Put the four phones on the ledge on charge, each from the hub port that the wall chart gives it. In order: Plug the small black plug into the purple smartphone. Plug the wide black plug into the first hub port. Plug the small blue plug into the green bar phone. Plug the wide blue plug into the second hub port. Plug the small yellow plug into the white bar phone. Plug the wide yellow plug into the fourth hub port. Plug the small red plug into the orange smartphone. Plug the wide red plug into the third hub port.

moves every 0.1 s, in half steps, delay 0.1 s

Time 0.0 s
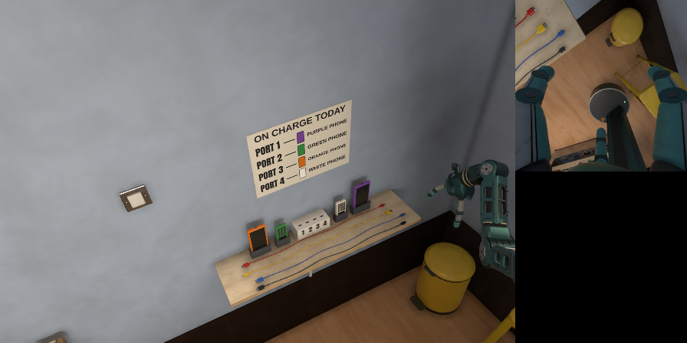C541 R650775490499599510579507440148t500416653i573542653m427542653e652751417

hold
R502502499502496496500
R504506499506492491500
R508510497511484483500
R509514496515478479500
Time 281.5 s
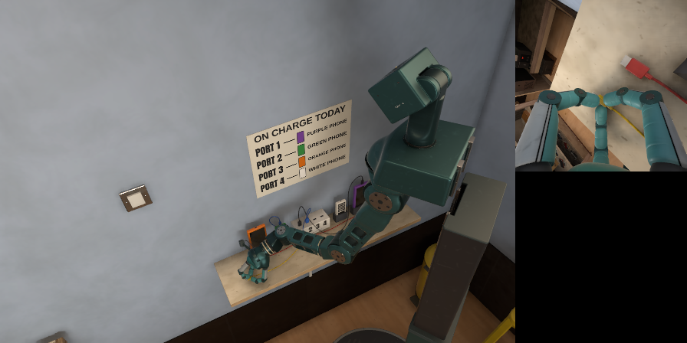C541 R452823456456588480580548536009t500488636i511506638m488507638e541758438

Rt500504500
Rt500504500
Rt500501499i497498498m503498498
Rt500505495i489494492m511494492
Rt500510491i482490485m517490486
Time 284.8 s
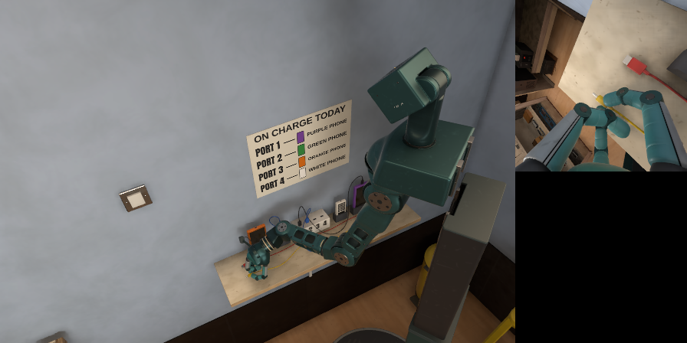C541 R453816456456588480580548536021t500530607i511506637m488507637e544759436

R536412519522490507500
R547418532534486511500
R554428539541482512500
R556440542545482511500
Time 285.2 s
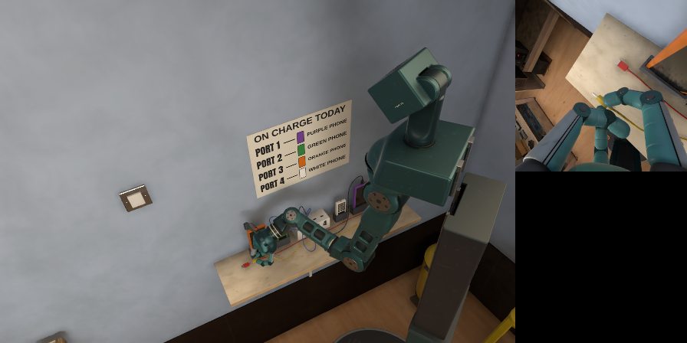C541 R461798462451587493574545550021t500530607i511506637m488507637e551761432

R554450543546484508500
R554456543547484506500
R556458542548484504500
R559462543547486503500
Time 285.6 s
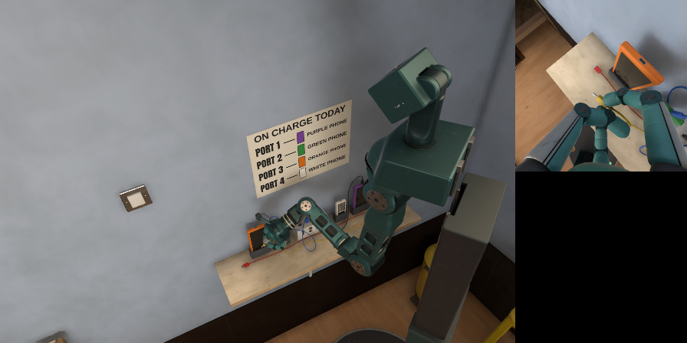C541 R471788470446583513565531569021t500530607i511506637m488507637e557762428

R560466545548486500500
R561468546547486496500
R563472545548488493500
R564474547547490491500
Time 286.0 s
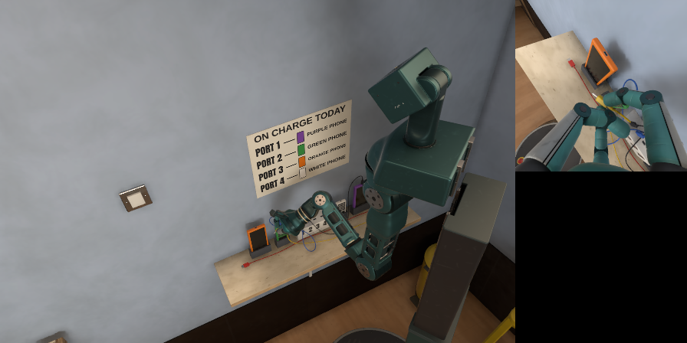C541 R486779481443573537556501583021t500530607i511506637m488507637e562763424

R569478548547490488500
R572482549547492484500
R575486549545492481500
R579488551542492477500
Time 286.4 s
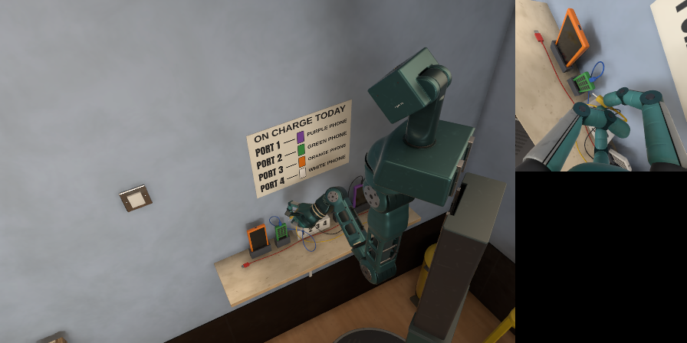C541 R501775492446562556548468582021t500530607i511506637m488507637e565763420

R583492551543494474500
R585494550541494471500
R588498550539492468500
R590500551535492465500
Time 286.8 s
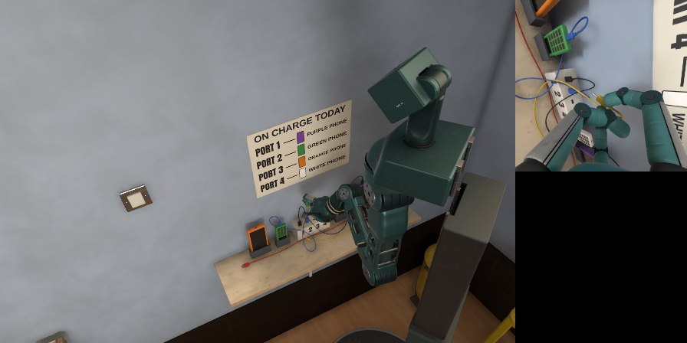C541 R516773501451553569537441572021t500530607i511506637m488507637e565763417

R590504551531492463500
R593508554529492460500
R593512554525490458500
R587522553522488460500
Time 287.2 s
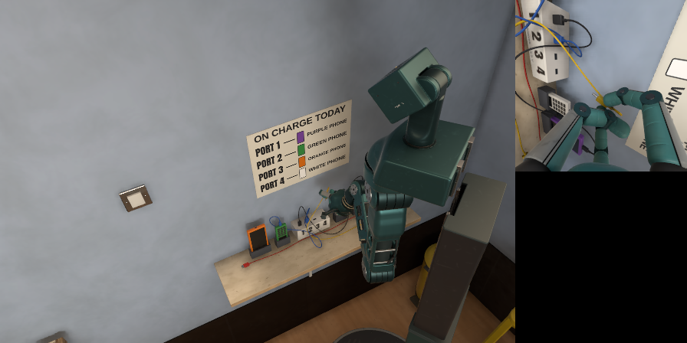C541 R536773512459547578514419557021t500530607i511506637m488507637e564763419

R577532552517486463500
R556544545511488469500
R533550540507492478500
R515552531504496488500
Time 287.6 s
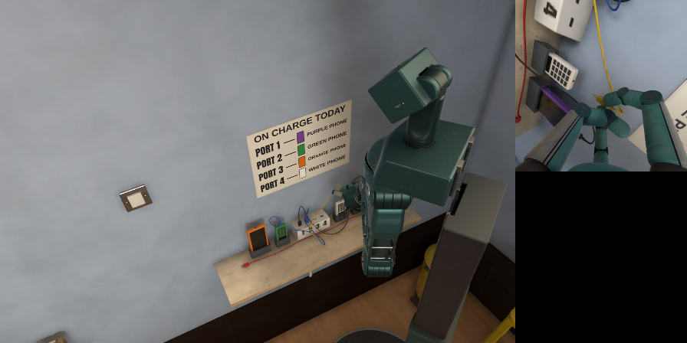C541 R552781523463548580485412545021t500530607i511506637m488507637e565763424

R503546519
R498534511
R494524506
R497512502
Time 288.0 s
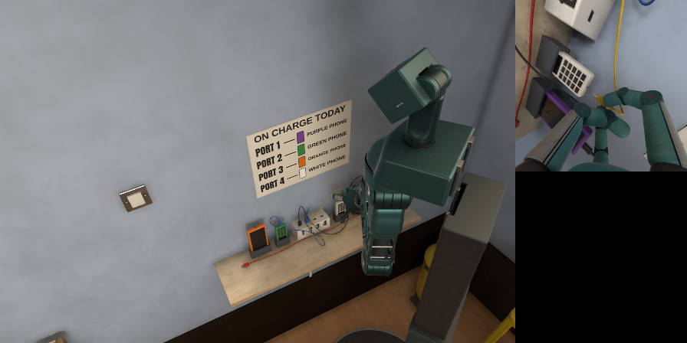C541 R553790527464548580481412544021t500530607i511506637m488507637e565763425

hold
R500500500
hold
hold
hold
